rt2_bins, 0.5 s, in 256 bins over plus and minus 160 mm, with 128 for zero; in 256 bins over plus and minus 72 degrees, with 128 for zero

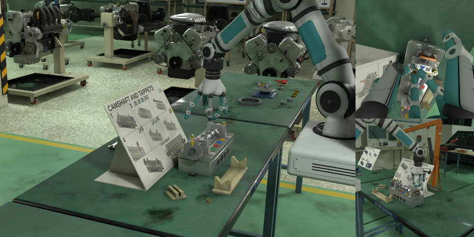R 550 -230 143, 1 0 -100, -79 62 -1, 9, tips 0 -12 147, 89 -29 145, 7 10 147, -8 11 147, -89 -29 145. Base. Camera -54 1502 674, 38 -88 -29, -92 -40 3

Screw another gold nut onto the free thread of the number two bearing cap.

0 128 128 122 128 128 128 255 128 128 128 128 128 128 128 128 128 128 128 128 128 128 128 128 128 128
